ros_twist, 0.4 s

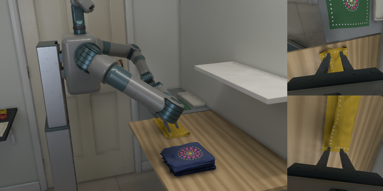R 513 -114 51, 34 0 -94, 94 0 34, 40. L 529 146 52, 34 0 -94, 94 0 34, 40. Base. Camera -31 -1631 764, 23 92 -30, 97 -26 -5

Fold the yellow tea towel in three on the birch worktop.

right_twist: {linear: {x: 0.041, y: 0.009, z: 0.029}, angular: {x: 0.00, y: 0.24, z: 0.00}}
right_gripper: {position: 0.030}
left_twist: {linear: {x: 0.032, y: -0.010, z: 0.029}, angular: {x: 0.00, y: 0.24, z: 0.00}}
left_gripper: {position: 0.030}
cmd_vel: {linear: {x: 0.000, y: 0.000}, angular: {z: 0.000}}
